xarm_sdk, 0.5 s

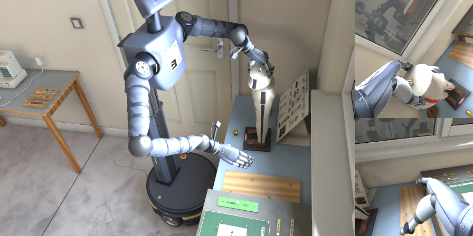R 499 -171 293, 17 62 -76, 97 -26 0, 96, tips 15 -23 117, 21 117 118, 4 117 119, -13 117 115, -28 114 95. L 494 166 527, 1 17 -98, -100 8 0, 85, tips 15 3 125, 24 -97 125, 6 -97 125, -10 -42 56, -22 -42 51. Base. Camera 831 -1106 1477, -42 61 -68, 88 44 -15
right.set_servo_cartesian([499.3, -170.9, 293.0, 179.9, -40.2, 74.9])
right.set_gripper_position(850)
right.move_thumb(15.1, -23.3, 117.5)
right.move_index(21.1, 116.6, 117.8)
right.move_middle(3.6, 116.6, 119.1)
right.move_ring(-12.5, 117.4, 115.4)
right.move_little(-27.9, 113.9, 95.2)
left.set_servo_cartesian([493.9, 166.2, 527.0, -180.0, 10.0, -94.4])
left.set_gripper_position(749)
left.move_thumb(15.3, 2.6, 124.7)
left.move_index(23.7, -97.1, 125.2)
left.move_middle(5.8, -96.9, 125.2)
left.move_ring(-10.3, -42.1, 56.0)
left.move_little(-21.9, -41.9, 50.9)
base.move(0.0, 0.0, 0.0)

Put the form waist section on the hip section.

right.set_servo_cartesian([499.4, -170.7, 293.0, 180.1, -40.2, 74.8])
right.move_thumb(15.0, -23.4, 117.4)
right.move_index(21.0, 116.7, 117.3)
right.move_middle(3.7, 116.6, 119.1)
right.move_ring(-12.4, 116.9, 115.1)
right.move_little(-28.0, 113.9, 95.3)
left.set_servo_cartesian([507.8, 212.9, 519.3, -180.0, 10.0, -77.3])
left.set_gripper_position(615)
left.move_thumb(18.2, -42.4, 121.7)
left.move_index(21.8, -72.0, 126.2)
left.move_middle(5.8, -73.8, 123.1)
left.move_ring(-10.6, -42.2, 55.9)
left.move_little(-21.5, -41.9, 50.7)
